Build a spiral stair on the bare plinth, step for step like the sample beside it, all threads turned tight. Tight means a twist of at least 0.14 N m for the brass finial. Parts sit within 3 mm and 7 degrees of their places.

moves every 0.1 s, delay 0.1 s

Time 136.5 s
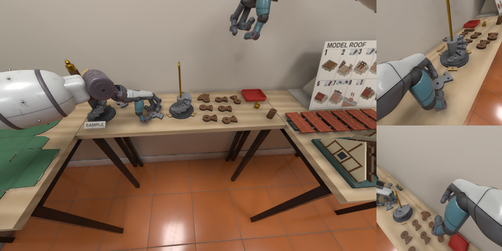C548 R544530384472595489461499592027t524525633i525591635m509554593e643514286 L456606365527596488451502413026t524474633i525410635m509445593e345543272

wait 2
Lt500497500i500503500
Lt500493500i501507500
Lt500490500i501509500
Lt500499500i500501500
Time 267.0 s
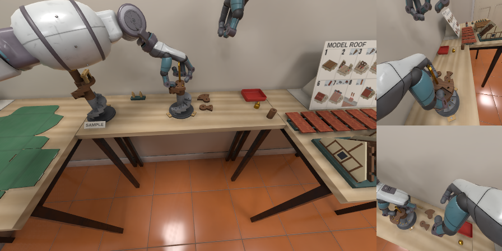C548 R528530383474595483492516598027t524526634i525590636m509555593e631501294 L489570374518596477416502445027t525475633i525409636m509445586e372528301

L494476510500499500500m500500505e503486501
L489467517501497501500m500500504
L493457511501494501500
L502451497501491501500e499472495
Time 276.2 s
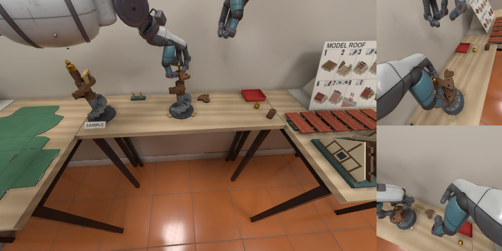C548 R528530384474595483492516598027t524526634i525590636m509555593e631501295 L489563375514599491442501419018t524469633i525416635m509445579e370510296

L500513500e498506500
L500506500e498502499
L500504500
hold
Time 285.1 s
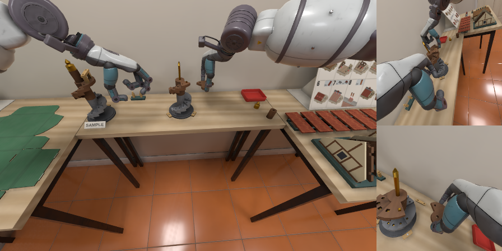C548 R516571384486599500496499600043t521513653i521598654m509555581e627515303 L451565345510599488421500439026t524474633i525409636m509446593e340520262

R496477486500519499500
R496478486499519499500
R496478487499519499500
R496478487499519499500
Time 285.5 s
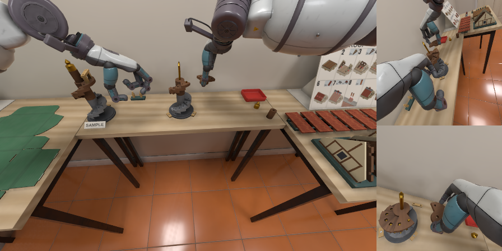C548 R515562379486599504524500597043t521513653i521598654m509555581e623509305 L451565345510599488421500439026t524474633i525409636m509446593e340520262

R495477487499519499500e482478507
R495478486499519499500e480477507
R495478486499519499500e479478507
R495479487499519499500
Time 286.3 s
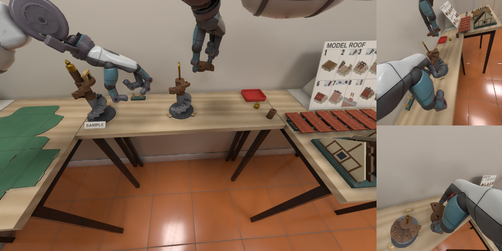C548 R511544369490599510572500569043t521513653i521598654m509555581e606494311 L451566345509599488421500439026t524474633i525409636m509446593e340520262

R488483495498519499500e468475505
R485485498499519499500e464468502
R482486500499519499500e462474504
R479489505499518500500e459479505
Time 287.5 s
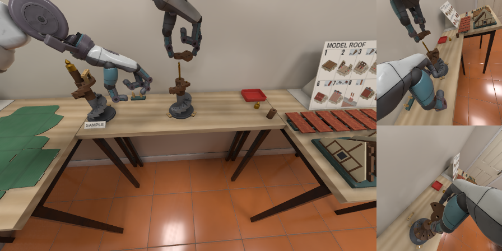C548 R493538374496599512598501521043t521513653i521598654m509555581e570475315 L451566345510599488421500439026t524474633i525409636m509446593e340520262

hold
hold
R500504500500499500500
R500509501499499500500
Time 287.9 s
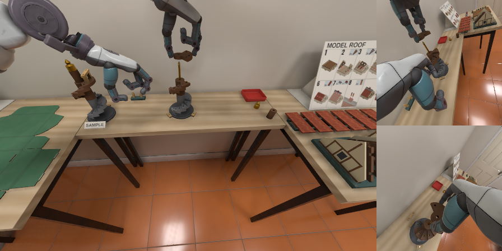C548 R493539375496599512598501522043t521513653i521598654m509555581e571476315 L451566345510599488421500439026t524474633i525409636m509446593e340520262

R500513501
R499517501
R499526500
R500533500
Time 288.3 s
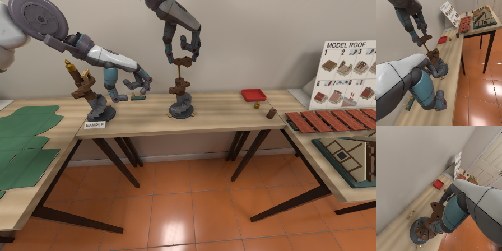C548 R493546375496599511598502522043t521514653i521598654m509555581e570479317 L451566345510599488421500439026t524474633i525409636m509446593e340520262

R501533500
R500528500
R500519499e499506503
R500512499
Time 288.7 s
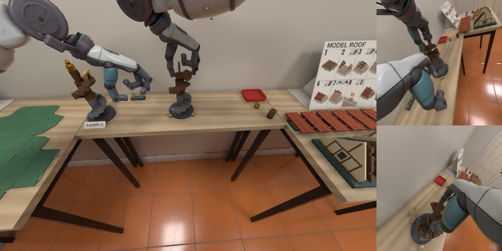C548 R493558375496599511598502522043t522514653i521598654m509555581e570484319 L451566345510599488421500439026t524474633i525409636m509446593e340520262

R500506500500499500500
Rt499506500i501493500
R500501500
hold
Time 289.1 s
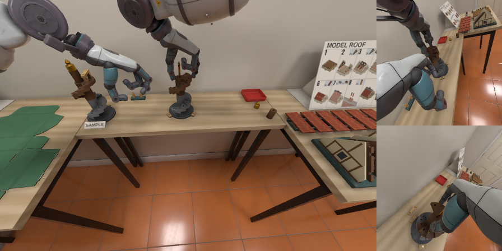C548 R493560375496599511597502523043t521513653i522598655m509555581e570485320 L451565345510599488421500439026t524474633i525409636m509446593e340520262

hold
R500500500t499503500i500497500
Rt500499500i500499500
Ri500501500
Rt500499500
Rt500499500i500501500
Rt500499500i500501500
Rt500495500i500506500m500500501
Ri500507500m500499506
Rt500497500m500500507
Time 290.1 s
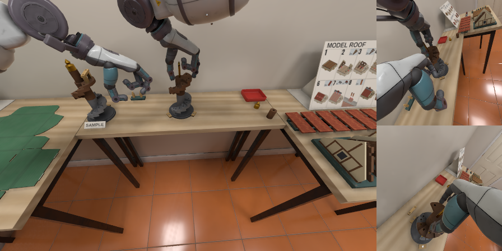C548 R493560375496599511597502523050t522509654i521603655m509555582e571485320 L451565345510599488421500439026t524474633i525409636m509446593e340520262

R500495499t500505500i500494500m500500510
R501488497t500510500i500489500
R508485488500499500500t500511500i500489500
R519489475500496500500t500510500i500490500
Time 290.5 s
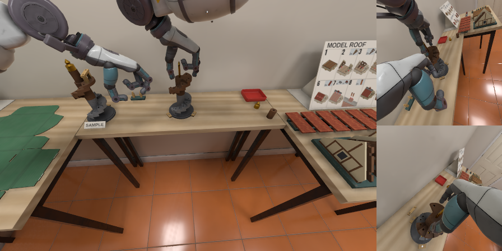C548 R494557374496599511597501523041t521514654i521598655m509555593e573483318 L451566345510599488421500439026t524474633i525409636m509446593e340520262

R534497474500492500500t500509500i500495500
R546507484500488500500t500509500i501495500e553498483
R552515494500486500500t500500499i500497500
R553517497500485500500t500503499i501492499m500500496
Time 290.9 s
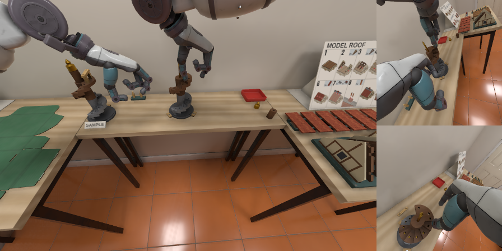C548 R509557365495599511593501536027t521525654i522590655m509555593e594482312 L451566345510599488421500439026t524474633i525409636m509446593e340520262

R553518497500485500500t500501500i500498500m499500500
R553517497501485500500t500501500i500499500m500500501e560516472
R553517497501485500500t500504500i500497500m500499500e559520469
R553517497501485500500t500502500i500501500m500500501e563534467
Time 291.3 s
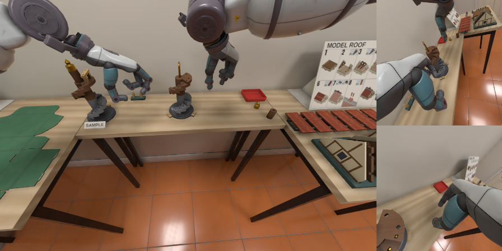C548 R531564364492599511583500556024t522526653i522587655m509554592e619489300 L451566345510599488421500439026t524474633i525409636m509446593e340520262

R553518497501485500500e563542463
R553518498501485500500e561547458
R553518497501485500500e556542452
R553517497501485501500
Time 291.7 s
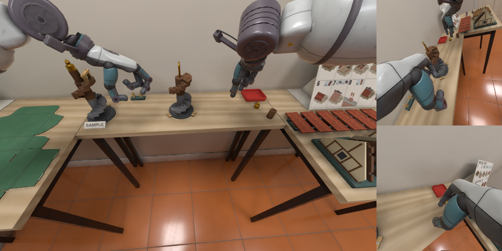C548 R553572363490599510568499573023t522528653i523588655m508554593e644507282 L450565345510599488421500439026t524474633i525409636m509446593e340520262

R553517497501485501500
R553518497501485501500
R553518498502485501500
R552517499502485501500
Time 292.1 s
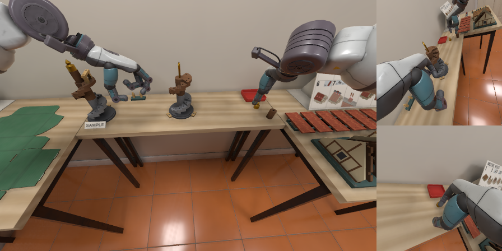C548 R575579362488599509550499587023t522528653i523588655m508554593e661521258 L450566345510599488421500439026t524474633i525409636m509446593e340520262

R547516498501486501500
R540513499501489501500
R529509499501492501500
R518506500501495501500
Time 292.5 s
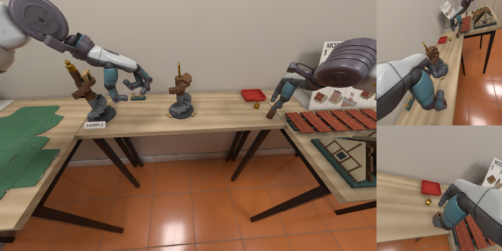C548 R594585361486599508533497594023t522528653i523588655m508554593e667530241 L450566345510599488421500439026t524474633i525409636m509446593e340520262

R510503500500497500500
R505502500
R502501500500499500500
hold
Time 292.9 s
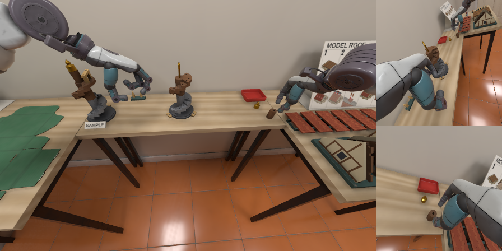C548 R598586361485599507529497596023t522528653i523588655m508554593e668531238 L451566345510599488421500439026t524474633i525409636m509446593e340520262

hold
hold
R496504502
R493510504
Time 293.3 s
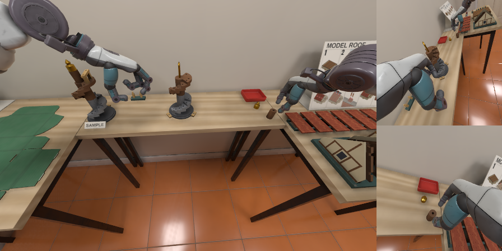C548 R597587361485599507529497596023t522528653i523588655m508554593e668531239 L451566345510599488421500439026t524474633i525409636m509446593e340520262

R493516503
R495519502500501501500
R498516501
R500511500
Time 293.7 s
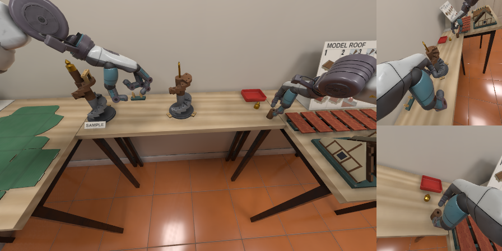C548 R595594362484599507529498596023t522528653i523588655m508554593e667531241 L451566345510599488421500439026t524474633i525409636m509446593e340520262

R500506500
hold
hold
hold
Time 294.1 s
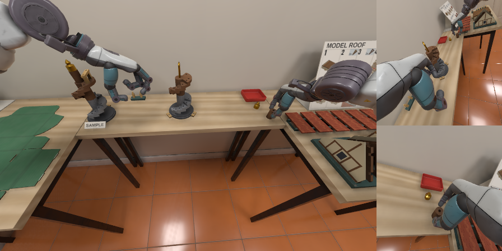C548 R595596362484598508529497596023t522528653i523588655m508554593e667532241 L451566345510599488421500439026t524474633i525409636m509446593e340520262

Rt500503500i500497500
Rt500506500i501494500
Rt500509500i501491500
Rt499500500i500499500
Rt500503499i500496499m500500498
Rt501508498i501492498m500499496
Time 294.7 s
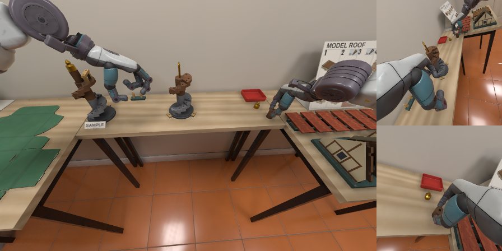C548 R595595362484598508529497596014t521533653i523582655m508554593e667532241 L451566345510599488421500439026t524474633i525409636m509446593e340520262

Rt501511498i501489498
Rm500500496
Rm500500496
Rt501510498m500500496
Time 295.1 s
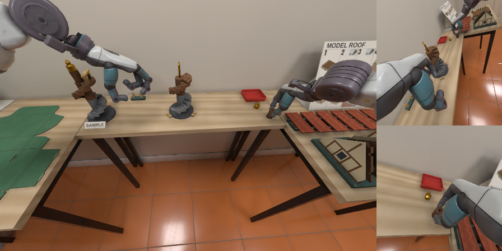C548 R595595362484598508529497596010t522536653i523579655m509554588e667532241 L451566345510599488421500439026t524474633i525409636m509446593e340520262

Rm500500496
Rm500500496
hold
Rt501509498m500500496
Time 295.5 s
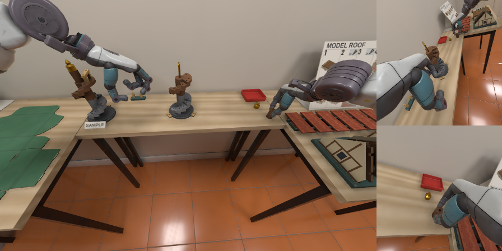C548 R595595362484598508529497596010t521536653i523579655m509554583e667532241 L451566345510599488421500439026t524474633i525409636m509446593e340520262

hold
R500496500
R500488500m500502498
R492478500
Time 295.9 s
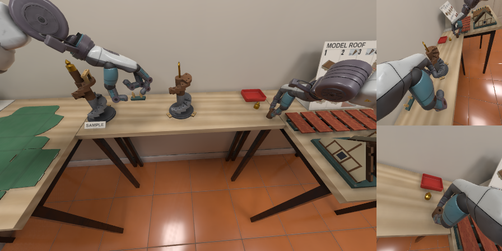C548 R595594362484598508530497596010t521536653i523579655m509554580e667531241 L451566345510599488421500439026t524474633i525409636m509446593e340520262

R479470502
R465467504
R456470505e488481533
R452473505e485480538
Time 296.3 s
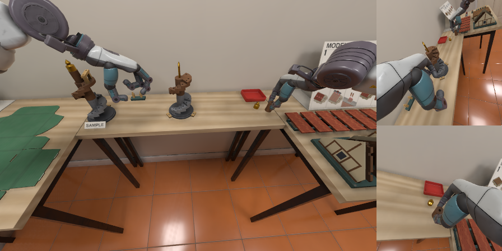C548 R585582363484598508529497596011t521536653i523579655m509556578e664526250 L451566345509599488421500439026t524474633i525409636m509446593e340520262

R452473505e483478538
R452473505e481477538
R452473505e479478538
R452473505501499500500e475478538
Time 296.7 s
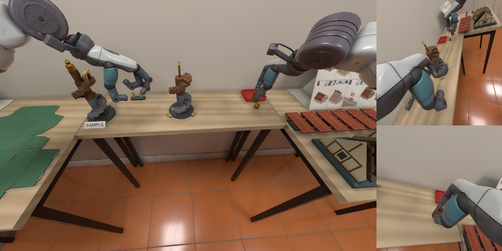C548 R565571365484598508529497596011t521536653i523579655m509556578e656517266 L451566345509599488421500439026t524474633i525409636m509446593e340520262

R452474505e475476535
R452473505
R452473505
R452473505
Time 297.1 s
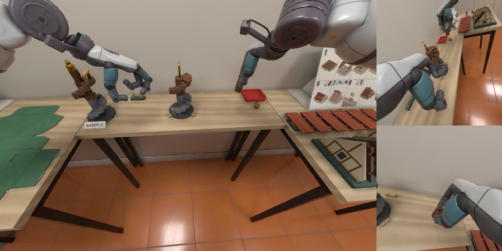C548 R544559367484598508529497596011t521536653i523579655m509556578e645507282 L451566345509599488421500439026t524474633i525409636m509446593e340520262

R452474505
R452473505e463486534
R452473505501500500500e463488532
R452474505e461484529
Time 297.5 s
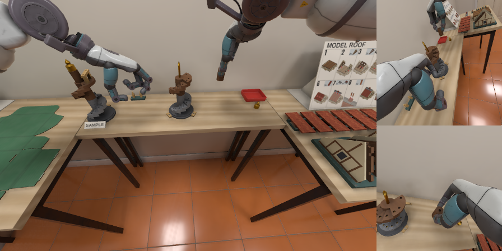C548 R524548369484598508529497596011t521536653i523579655m509556578e630500296 L451566345509599488421500439026t524474633i525409636m509446593e340520262

R452473505e459478525
R452474505
R453474505
R457477504
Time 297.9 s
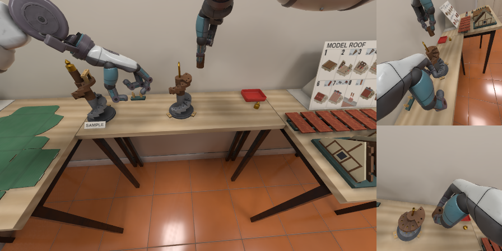C548 R504537372485598508529496596011t521536653i523579655m509556578e612492306 L451566345509599488421500439026t524474633i525409636m509446593e340520262

R464482504501500500500
R474490503e476489508
R485499501
R493504500
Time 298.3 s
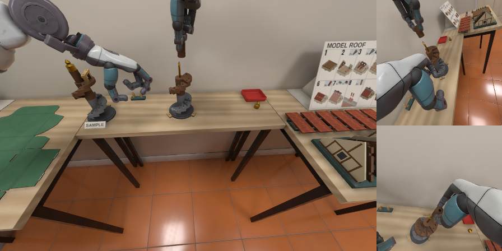C548 R490531373485598509529496596011t521536653i523579655m509556578e602487310 L451566345510599488421500439026t524474633i525409636m509446593e340520262

hold
R500502501
hold
hold
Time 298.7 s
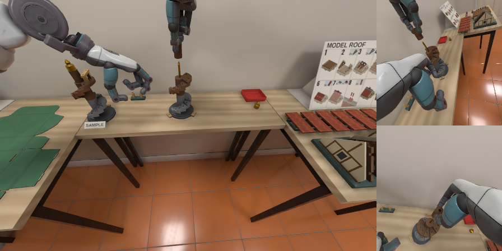C548 R489532373485598509529496596011t521536653i523579655m509556578e601488311 L451566345510599488421500439026t524474633i525409636m509446593e340520262

hold
R500504500500499499500
R500509501500498499500
R500512501500498499500
R501514501
